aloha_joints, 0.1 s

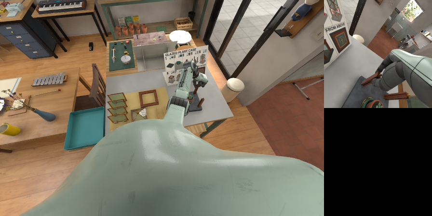R joints 31 43 47 -36 -77 69, 630 -457 147, -4 -1 -100, -11 -99 2, 6, tips 20 37 148, 21 71 150, 8 54 76, -13 52 67. Torso joints 773. Camera 92 -15 934, 45 -11 -89, -23 -97 0
[0.537, 0.745, 0.817, -0.631, -1.337, 1.207, 0.05, 0.020, 0.037, 0.148, 0.021, 0.071, 0.150, 0.008, 0.054, 0.076, -0.013, 0.052, 0.067, 0.773]

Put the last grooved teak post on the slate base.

[0.537, 0.745, 0.816, -0.631, -1.336, 1.207, 0.08, 0.020, 0.034, 0.149, 0.021, 0.074, 0.151, 0.008, 0.053, 0.076, -0.013, 0.051, 0.068, 0.773]
